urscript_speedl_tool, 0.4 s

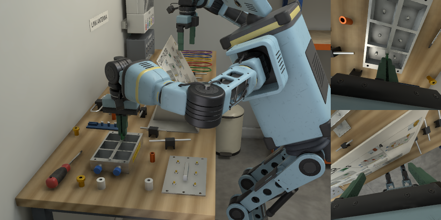R 85 334 1401, 0 100 0, 43 0 90, 110. L -144 527 1003, -2 100 0, -99 -2 16, 3. Base. Camera 1468, 0 41 91, 100 1 0

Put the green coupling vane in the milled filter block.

speedl(in_tool([0.000, 0.000, 0.000, 0.00, 0.00, 0.00]), a=5) # right
rq_move(0) # right
speedl(in_tool([0.000, 0.000, 0.025, 0.01, -0.02, 0.00]), a=5) # left
rq_move(254) # left
set_base([0.000, 0.000, 0.000])
